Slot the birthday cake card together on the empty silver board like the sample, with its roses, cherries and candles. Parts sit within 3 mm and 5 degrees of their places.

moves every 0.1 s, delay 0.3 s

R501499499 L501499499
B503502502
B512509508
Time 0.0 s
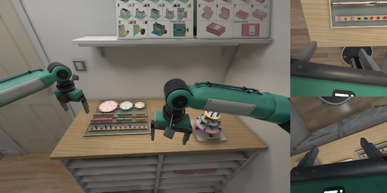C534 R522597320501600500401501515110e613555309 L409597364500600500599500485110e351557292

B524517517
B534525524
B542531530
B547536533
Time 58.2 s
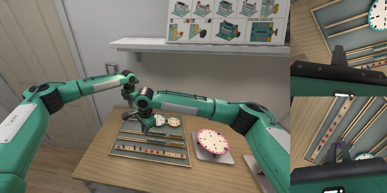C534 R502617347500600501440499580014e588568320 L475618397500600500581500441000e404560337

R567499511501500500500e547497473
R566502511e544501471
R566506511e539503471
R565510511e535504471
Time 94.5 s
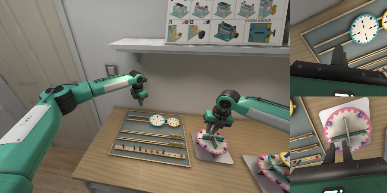C534 R583620350501600506597501474008e645565278 L495621407515598509573496431000e415565341

R444511535511519497500 L503514500
R446515535510518496500
R450522533509516496500
R458525528508513497500
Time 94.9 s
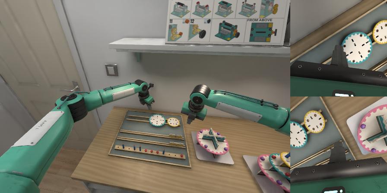C534 R559620366506598519586505449000e628565297 L509634412531594515563491423000e422574341

R473527518505509498500
R487523508503505499500
R496512502
hold
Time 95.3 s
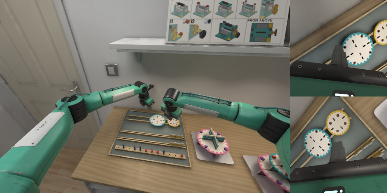C534 R538629381517594529572508431000e606570313 L509635412532594516563491423000e423575340

hold
hold
hold
hold
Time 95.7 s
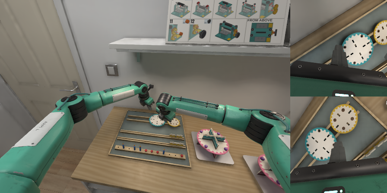C534 R534635383519593530569509428000e601573315 L509635412532594516563492423000e422575340

R502500499
hold
hold
hold
R500508499 L501508498
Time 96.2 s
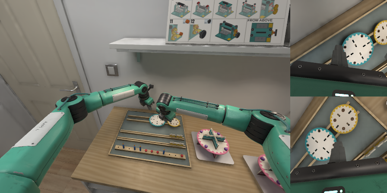C534 R535635383519593530569510428000e601573315 L509635412532594516563491423000e423575340

R499518499500501499500e493507502 L502518497
R500525499 L502525497499500499500
R500525499 L501525497
R500523498 L500523498
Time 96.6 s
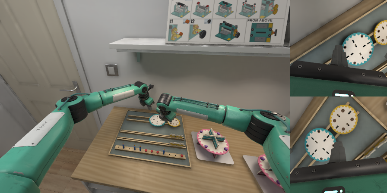C534 R535636383519593531569510428000e601574315 L509636412532594516563492423000e423576341

R500518499 L500518498
R499509500 L501509497
R497502502 L502502496
R496499502 L503498495
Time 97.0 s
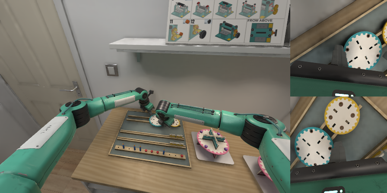C534 R535647383520593530568509428000e599579314 L510647411532593515563490423000e424582339

R497499502 L503498495
R497499503 L503499495
R496499503 L504499494
R496499503 L505499494
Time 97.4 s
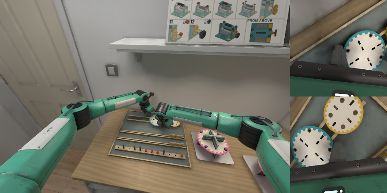C534 R534650384520593530568509428000e598581315 L511650410532593515563490423000e425584339

hold
hold
hold
R498491501 L507491494
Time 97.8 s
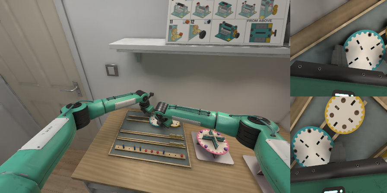C534 R534650385521593529568508427000e597581316 L510650410532594516564491423000e424584340

R500482500 L509482492e505491503
R506472495 L516473487e506486504
R514467488 L525469481
R525467481 L535468474
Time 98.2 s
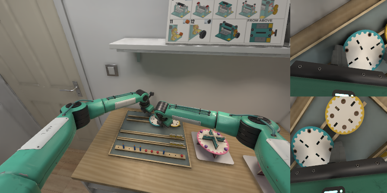C534 R534648385521593529568507427000e597580315 L511648410532594516564491423000e424583339

R533469477501500502500e537483483 L542470470499502499500
R537474474e541483478 L547475466
R539478473e540487475 L548479465
R539482472500500501500 L548483464
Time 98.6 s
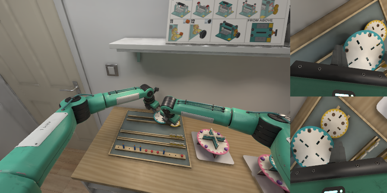C534 R543636378521593530568508427000e606574312 L520635404531594516564492423000e426576341

R539483472 L549485464498502499500
R539486471 L549487464e537494500
R540487471 L549489463e538492499
R540489471501500501500 L549490463
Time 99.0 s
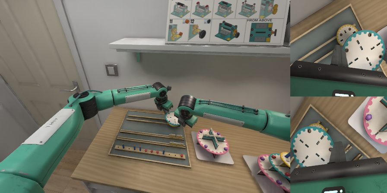C534 R561628366521593529567508426000e624568301 L538627392531594516563492423000e435571342

R540490471 L549491463499502499500
R540492471 L549492463
R540494472 L548494463
R538496473e524495455 L546496464e540501489
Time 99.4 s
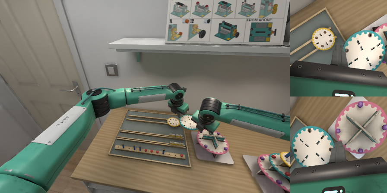C534 R579624353521594529566508426000e640565285 L557623379531594515563492423000e448568342

R534497475501500501500 L543499466e539501488
R526501480 L535502472e534501489
R517505487 L526506478
R506506495 L515507486
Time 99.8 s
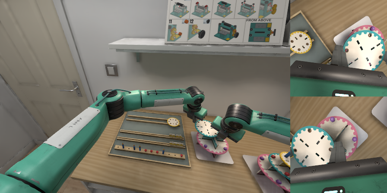C534 R597622341521594529566508425000e652564264 L575622367531594515562492422000e464567339

R499505500 L507505490
R495503502501499500500 L503503492
R495501502 L503502492
hold
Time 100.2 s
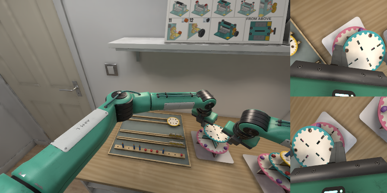C534 R605624336521594528565508425000e656564253 L583624362531594515562492422000e473567336

hold
hold
hold
R495500503501498501500 L502501493
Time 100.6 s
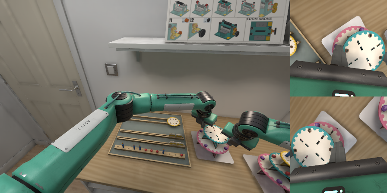C534 R605625335521594528565508425000e656565253 L583625362531594515562492422000e474568336

R495502504501497500500 L501503493498500498500
R495502504 L502504493
R495501503 L502503493499500498500
R495501502 L503502492
R495502502 L504502492
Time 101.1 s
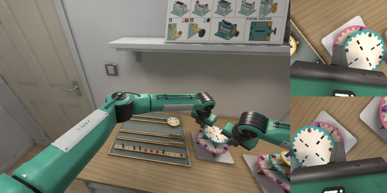C534 R605626336521594528567507426000e656565253 L582626362531594515562492422000e473568336

R495502502 L504502493
R495503502 L504503493
hold
hold
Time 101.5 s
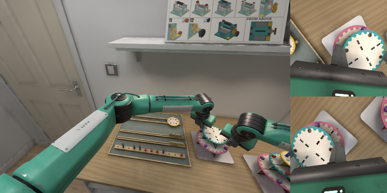C534 R605627336522593528567507426000e656565253 L582627362532594515563491423000e473569336

hold
hold
R498499499 L501500496
R500498496 L499499498
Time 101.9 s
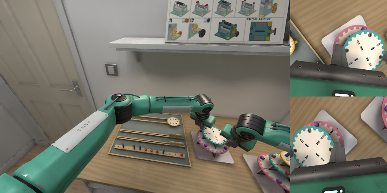C534 R605628336522593528567507426000e656566254 L582628362532594515563491423000e473570336

R502497495 L497498501
R503494494 L494494503
R498485495500500501500 L492483504499499501500
R488476497499500501500 L488472506499497502500
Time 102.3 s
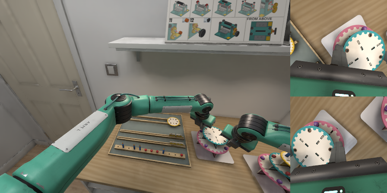C534 R605628335521593529567508426000e657566252 L582628362533593514562490422000e472570336

R467477498496501503500 L471470516497492506500e490480504
R447485497493502505530 L453475526495488510530e483480506
R436494497491503506500 L442483533493485512500
R433501497490503506500 L439491533492483512500
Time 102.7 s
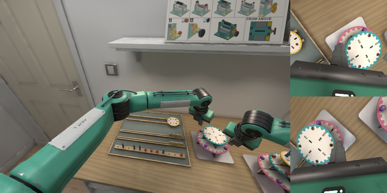C534 R602621334519594528567508426000e657564251 L578620365530594514565491425000e470567338

R433508496490503507500e471505553 L439497532491483512500e485493504
R435513495490503508500e468507549 L444501530491486511500
R439518495491503507500 L456506523494490508500
R445523495492503506500 L469510515496493505500
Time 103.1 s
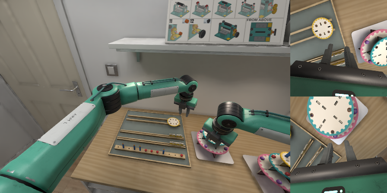C534 R576620333511598514563504423030e649564271 L554615378511599508582496443030e462561340

R462526497495502505500 L484508507
R479525498497501503500
R493515498
R498505498500500501500 L500498498
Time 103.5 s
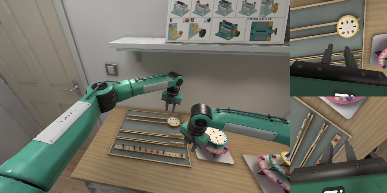C534 R551629331502600501560500420030e636568290 L537618387500600500589500455030e456560341

hold
hold
hold
hold
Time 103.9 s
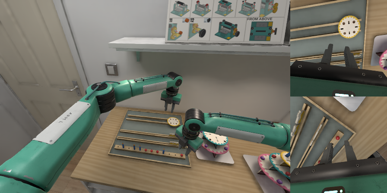C534 R548635331500600500559500419030e632573293 L537618388500600500589500455030e456560341

R499499500 L498499499
R498498500 L497499499
hold
hold
hold
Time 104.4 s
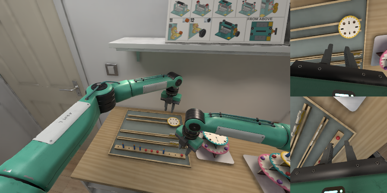C534 R548635331500600500559500419030e632573293 L537618388500600500589500455030e456560341

R499507499
R499516500500500499500
R499521500
R499521499
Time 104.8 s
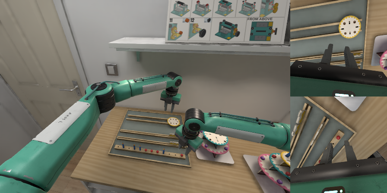C534 R548635331500600500559500419030e632573293 L537618388500600500589500455030e455561341

R499518499
R499513499
R499507499
hold
